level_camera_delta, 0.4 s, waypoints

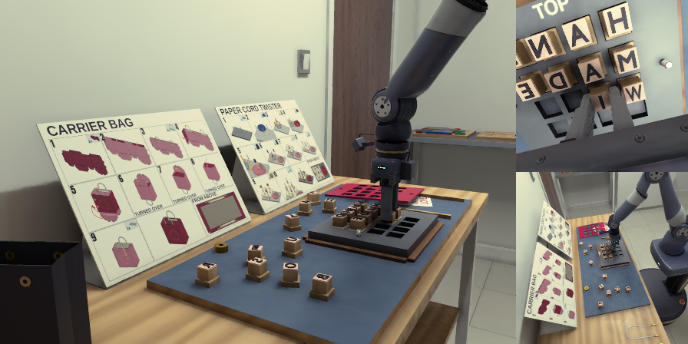R 271 280 911, 0 100 1, 55 -1 83, 22. Base. Camera 337, 0 20 98, 100 1 0

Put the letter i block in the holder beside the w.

R500496501500500500515 B500500500
